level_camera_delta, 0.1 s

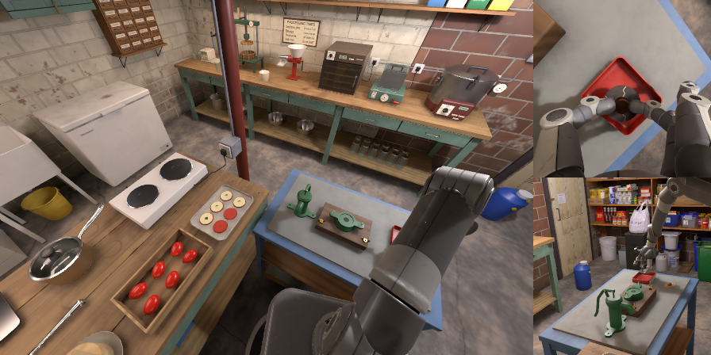R 705 889 429, 4 96 27, 97 -11 21, 19, tips 0 -22 157, 30 103 173, 0 20 159, -30 95 177. Base. Camera 1771, 0 74 68, 100 0 0

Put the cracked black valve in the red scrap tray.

R509508498500501498485t500510495i500506496m500482491r500500500 B500500500
